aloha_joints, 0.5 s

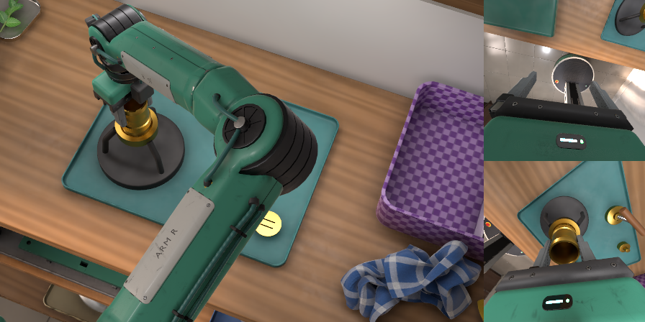R joints 113 20 -124 91 -67 66 -6, 620 -85 915, 0 0 -100, 91 -41 0, 50. L joints 114 52 -84 126 -63 100 -102, 408 201 1100, -1 -1 -100, 0 -100 1, 110. Torso joints 567. Camera -34 -479 2095, 46 14 -88, 32 -95 2
[1.986, 0.905, -1.472, 2.204, -1.102, 1.743, -1.786, 1.00, 1.975, 0.346, -2.158, 1.582, -1.163, 1.154, -0.107, 0.45, 0.567]

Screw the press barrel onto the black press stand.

[1.986, 0.905, -1.472, 2.205, -1.101, 1.743, -1.785, 1.00, 2.016, 0.319, -2.222, 1.588, -1.110, 1.106, 0.981, 0.38, 0.566]
